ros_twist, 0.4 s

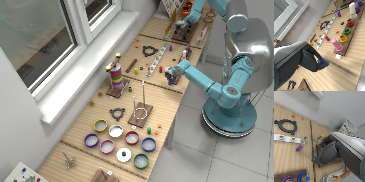R 519 -157 156, -1 0 -100, 64 -77 -1, 24, tips 15 19 125, 15 74 126, 7 44 74. L 556 286 113, 0 1 -100, -73 68 1, 8, tips 15 -31 124, 15 -63 125, 7 -44 66. Base. Camera 541 1281 1177, 15 -63 -76, -98 -17 -5

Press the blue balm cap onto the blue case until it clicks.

right_twist: {linear: {x: 0.155, y: -0.053, z: 0.058}, angular: {x: 0.00, y: 0.00, z: 0.00}}
right_gripper: {position: 0.024}
right_thumb: {thumb_x: 0.000, thumb_y: 0.000, thumb_z: 0.000}
right_index: {index_x: 0.000, index_y: 0.000, index_z: 0.000}
right_middle: {middle_x: 0.000, middle_y: 0.000, middle_z: 0.000}
left_twist: {linear: {x: 0.035, y: -0.230, z: 0.030}, angular: {x: -0.01, y: -0.01, z: -0.08}}
left_gripper: {position: 0.000}
left_thumb: {thumb_x: 0.000, thumb_y: 0.000, thumb_z: 0.000}
left_index: {index_x: 0.000, index_y: 0.000, index_z: 0.000}
left_middle: {middle_x: 0.000, middle_y: 0.000, middle_z: -0.004}
cmd_vel: {linear: {x: 0.000, y: 0.000}, angular: {z: 0.000}}
